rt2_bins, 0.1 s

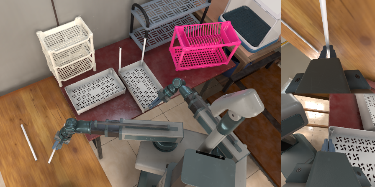R 265 295 793, -45 54 -71, 73 69 6, 2. L -124 765 756, -29 41 -87, 1 -90 -43, 10. Camera -520 301 2214, 52 5 -85, 23 -97 9

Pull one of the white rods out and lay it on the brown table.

0 128 128 128 128 128 128 254 128 128 124 115 129 128 255
